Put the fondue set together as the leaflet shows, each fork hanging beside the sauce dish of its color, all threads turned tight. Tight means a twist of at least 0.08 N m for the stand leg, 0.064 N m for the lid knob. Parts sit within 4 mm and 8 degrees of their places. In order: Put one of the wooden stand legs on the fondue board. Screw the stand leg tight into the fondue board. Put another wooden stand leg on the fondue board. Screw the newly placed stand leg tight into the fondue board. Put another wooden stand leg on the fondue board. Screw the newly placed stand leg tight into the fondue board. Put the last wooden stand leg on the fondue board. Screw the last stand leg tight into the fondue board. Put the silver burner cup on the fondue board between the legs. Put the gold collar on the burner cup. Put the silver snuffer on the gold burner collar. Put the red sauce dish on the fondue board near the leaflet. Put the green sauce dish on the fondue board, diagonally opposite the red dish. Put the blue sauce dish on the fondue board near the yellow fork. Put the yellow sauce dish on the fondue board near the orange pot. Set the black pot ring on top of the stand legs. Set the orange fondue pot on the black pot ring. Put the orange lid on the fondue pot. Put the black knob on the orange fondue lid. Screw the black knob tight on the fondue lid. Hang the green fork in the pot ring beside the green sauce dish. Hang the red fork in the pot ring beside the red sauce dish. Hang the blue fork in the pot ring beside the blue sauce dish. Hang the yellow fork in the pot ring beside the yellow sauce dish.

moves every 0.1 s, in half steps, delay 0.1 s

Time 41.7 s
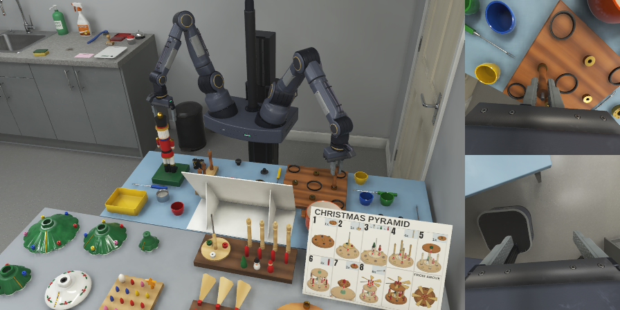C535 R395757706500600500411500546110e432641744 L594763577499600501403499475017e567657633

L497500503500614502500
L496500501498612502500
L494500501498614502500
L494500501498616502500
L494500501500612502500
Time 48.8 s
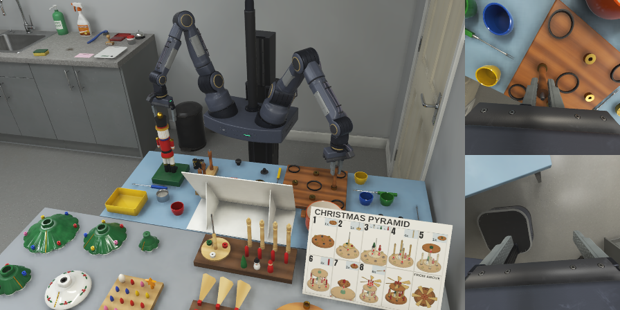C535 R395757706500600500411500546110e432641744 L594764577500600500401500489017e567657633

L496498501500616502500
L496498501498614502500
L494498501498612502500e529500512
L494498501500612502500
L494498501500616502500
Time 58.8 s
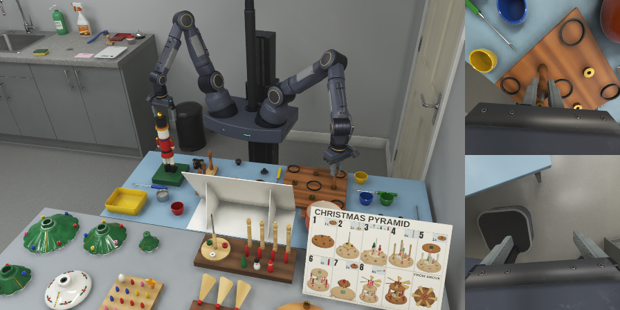C535 R395757706500600500411500546110e432641744 L594764577500600501412500453017e598666644

L498498502498526500500
L498498502500522500500
L498498502500522502500
L498498502500522502500
L498498500498520500500
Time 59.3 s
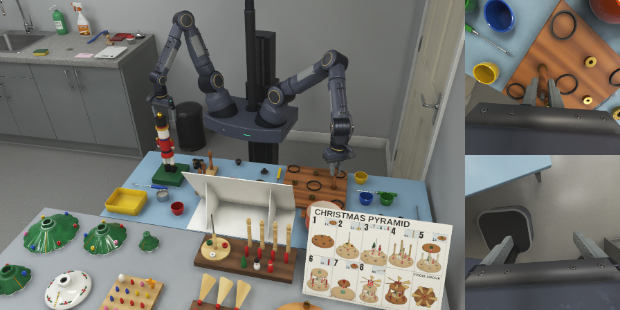C535 R395757706500600500411500546110e432641744 L594764577499600501403499476017e599667645

L498498500498520500500e509506504
L498498500500518500500
L498498500500514500500
hold
L498498500498504500500
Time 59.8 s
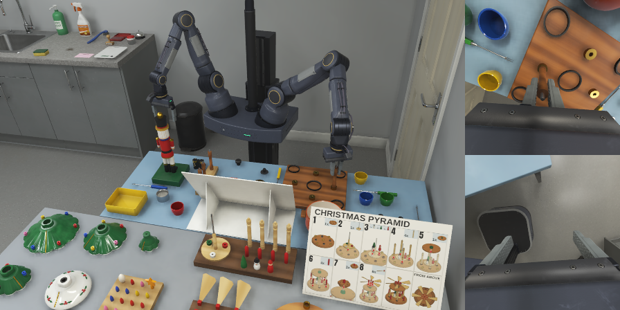C535 R395757706500600500411500546110e432641744 L594764577500600501400500490017e601668645

hold
hold
L498498500500500500516
hold
hold
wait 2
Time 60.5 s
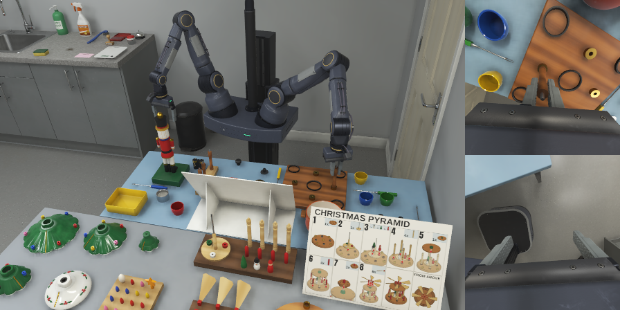C535 R395757706500600500411500546110e432641744 L594764577500600501400500491024e601668645

hold
L500492502500494500500
L500480502500482500500
L500458502498464500500
L501438504500444500500
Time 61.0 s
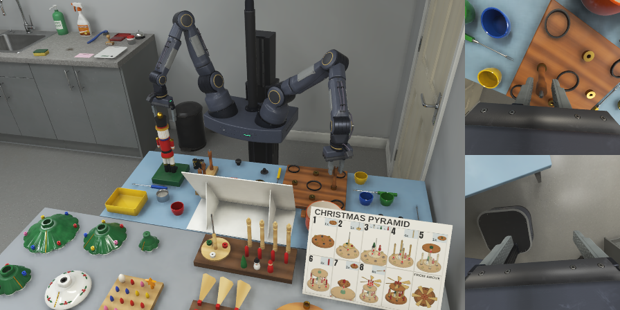C535 R395757706500600500411500546110e432641744 L594762577500600501401500485033e600667645

L497432505500442500500
L491440504500456500500
L470454513500466500500
L440464524500466502500
L409470533500462500503
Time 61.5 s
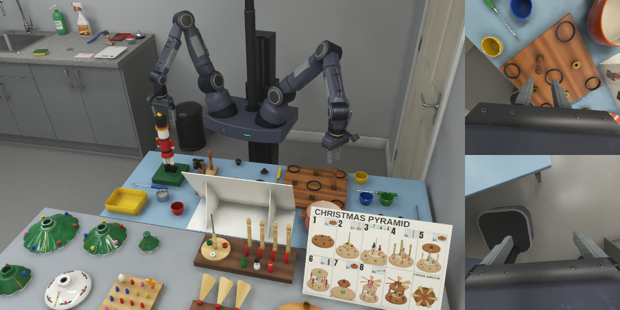C535 R395757706500600500411500546110e432641744 L591747578499600500417500444033e593658650

L388478540500458500500
L377484544500456500500
L377490544500454500500
L377496544500452502500
L375498545500452502500
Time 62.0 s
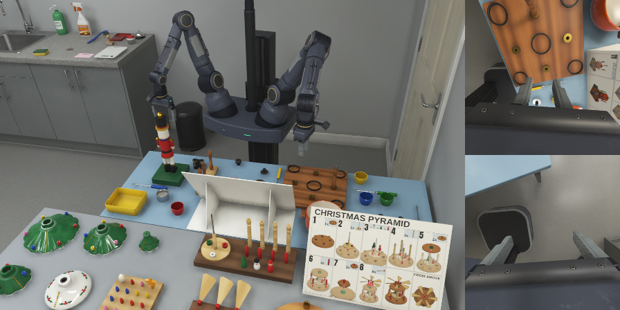C535 R395757706500600500411500546110e432641744 L557742590500600499449499414036e583649656

L375500545500452502500e483500481
L375502545500452500500e483506471
L375502545502452502500e477510460
L375502545500452502500
L377504544500452500500
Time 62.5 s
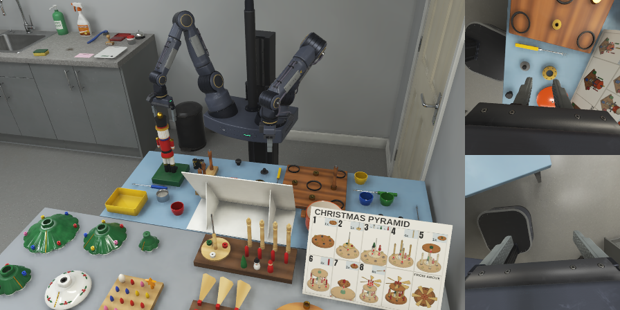C535 R395757706500600500411500546110e432641744 L526743601500600500487500401036e577649650

L373506545500452502500
L377504544500452502500
L375504547500452502500
L377504544500452500500
L377506544500452502500e403522462
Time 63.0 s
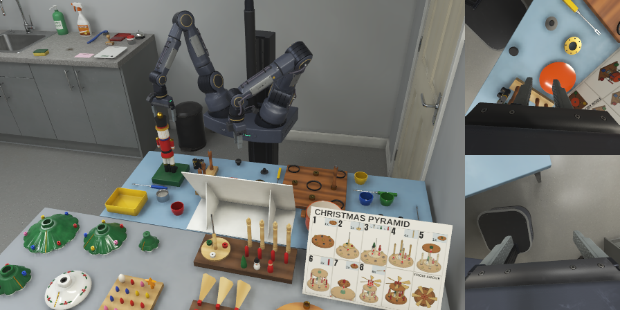C535 R395757706500600500411500546110e432641744 L489744614500600499535499406036e560653636

L380504541500456502500e406522472
L392502539500458502500e406520484
L409502533500464502500
L441500521500476502500
L470498511500488500500
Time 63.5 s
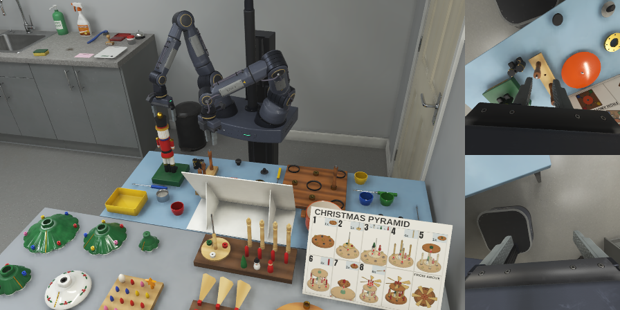C535 R395757706500600500411500546110e432641744 L462746623500600500565500424036e534658630

L491498504
hold
L504500501498500502500
hold
hold
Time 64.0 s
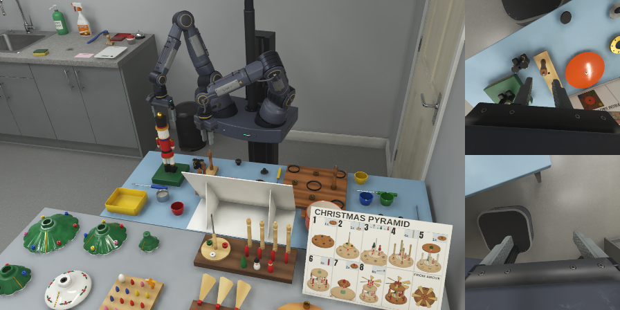C535 R395757706500600500411500546110e432641744 L457746625500600499569500428036e530659631

L504512499
L503530497502500500500
L503556497
L504572499
L504570501
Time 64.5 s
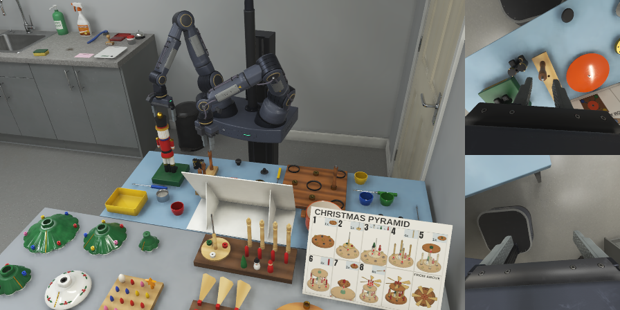C535 R395757706500600500411500546110e432641744 L458755624500600500569500428036e529661629

L502554502
L502540502
L502526502500500500464
L500512500
hold
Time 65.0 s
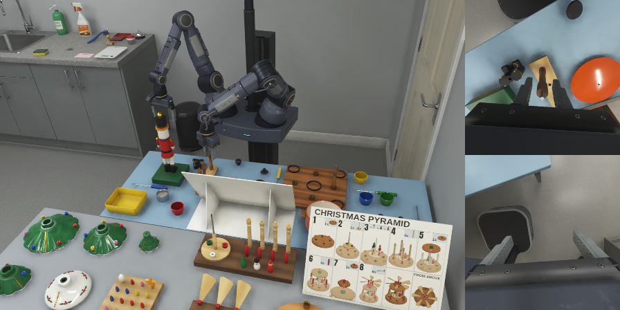C535 R395757706500600500411500546110e432641744 L458767624500600500569500428036e524666626

L502500502
hold
hold
L502496500e505504497
L502486500e508500498
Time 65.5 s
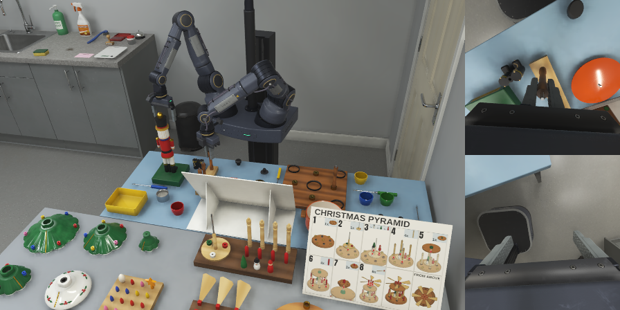C535 R395757706500600500411500546110e432641744 L458767624500600500570500428017e524666626

L502472500498498500500e511490504
L506458499498486500500
L517448494500470500500
L541442481500444502500
L570440464500418500500
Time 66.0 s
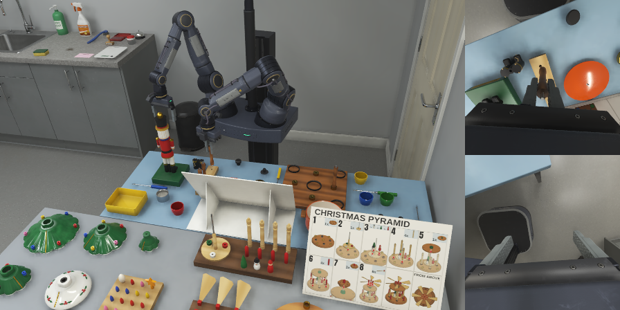C535 R395757706500600500411500546110e432641744 L460757623500600500581500441017e528662628

L595452450502402500500
L612464440502392500500
L619476436500388500500
L619484436500388500500e565478533
L617492437500390500500e555486525
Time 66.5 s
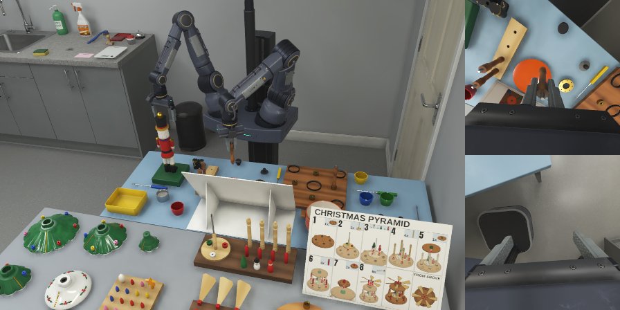C535 R395757706500600500411500546110e432641744 L488747608499600500594501533017e547651638

L618496434500390498500
L619498436500390498500
L617502439500392500500
L621506436500388500500
L617508437500392500500
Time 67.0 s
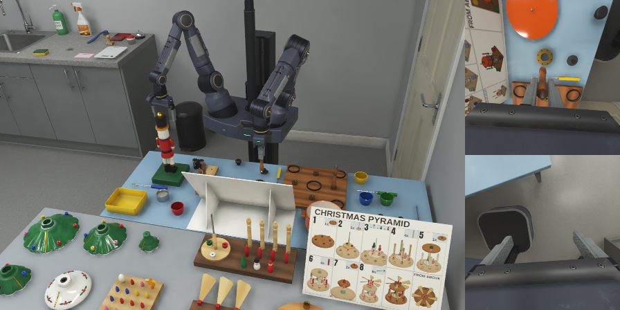C535 R395757706500600500411500546110e432641744 L520747589499600500517500599017e559648644

L615510437500392498500
L615512437500390498500
L615516437500390498500e511524469
L615522437500392500500
L601524447498404500500
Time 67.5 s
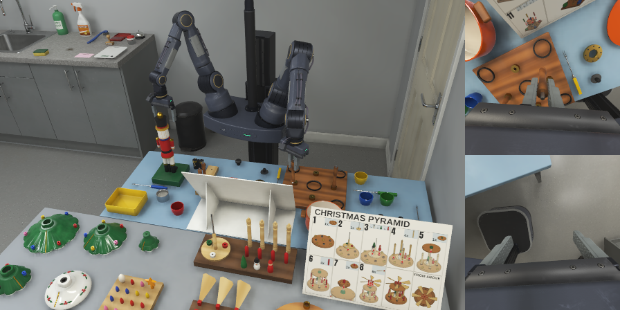C535 R395757706500600500411500546110e432641744 L551751572500600501423499564017e562651639

L586526456498416498500
L555524471500444498500
L531520483500466498500
L511510493498486498500
hold
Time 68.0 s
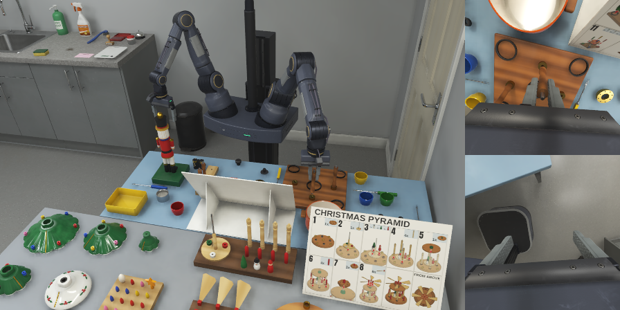C535 R395757706500600500411500546110e432641744 L568758562500600500401500512017e562659630

hold
hold
L497508505
L495518505
L497522505
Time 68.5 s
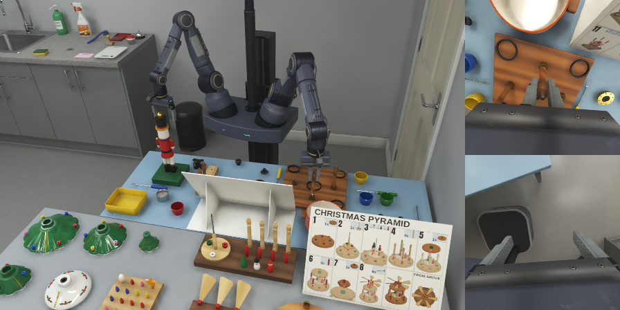C535 R395757706500600500411500546110e432641744 L568759562500600500401500511017e562659629

L500520502
L500512502
hold
hold
L500498502500546502500
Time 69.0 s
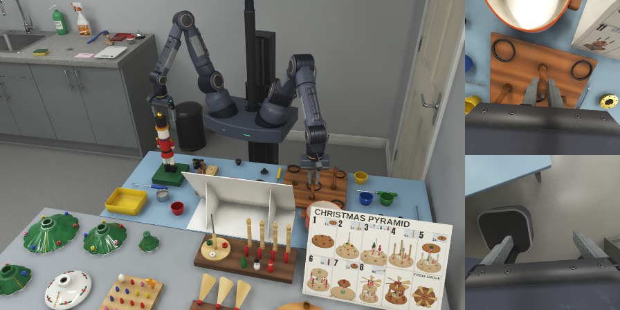C535 R395757706500600500411500546110e432641744 L568763563500600500401500511017e562661628

L500498502500594502500
L498498502500612500500
L498500502500612500500
L498500502500610500500
L498500502500612500500
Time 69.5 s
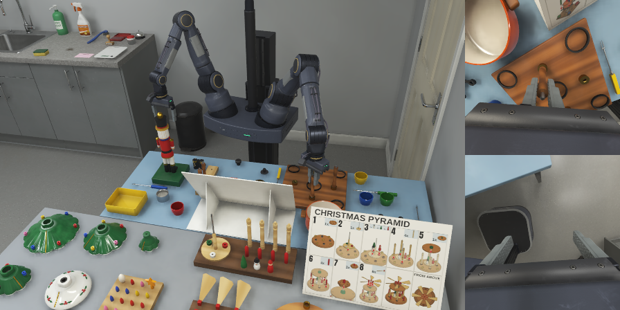C535 R395757706500600500411500546110e432641744 L568763562500600500445500583017e567661628

L498500502500614500500
L499498504500614500500
L499498504500610500500
L499500504500612500500
L499500504500612500500e527512500
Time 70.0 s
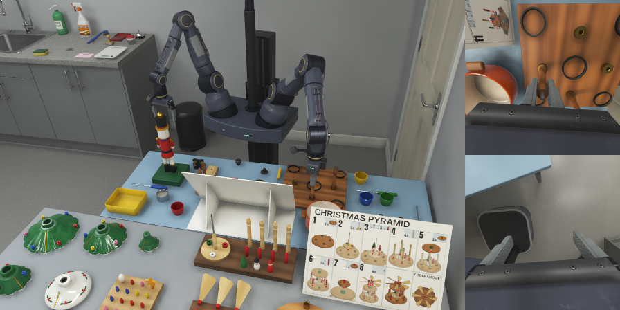C535 R395757706500600500411500546110e432641744 L568763562500600500546500589017e573663629

L499500504500612500500
L499500504500610500500
L499500504500610500500
L499500504500612500500
L499500504500610500500e525512501
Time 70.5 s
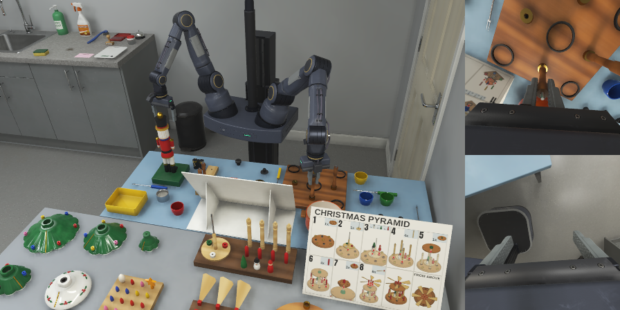C535 R395757706500600500411500546110e432641744 L568763562500600500600500504017e579665630

L499500506500612500500
L499500506500612500500
L501500504500612500500
L501500504500612500500
L501500504500610500500e523516503
